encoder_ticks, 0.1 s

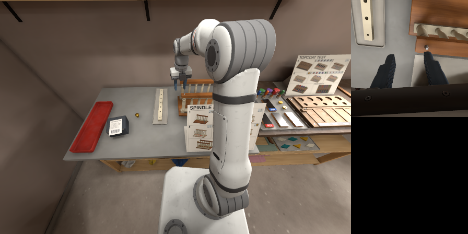R joints -18 23 92 1 65 1, 577 173 261, 0 1 -100, 30 -96 -1, 42. Torso joints 482. Base. Camera -1 156 706, 62 5 -79, 8 -100 0
1840,2312,3090,2058,2788,2056,42,482,0,0,2048

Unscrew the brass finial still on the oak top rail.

1911,2289,3099,2050,2802,2217,42,482,0,0,2048
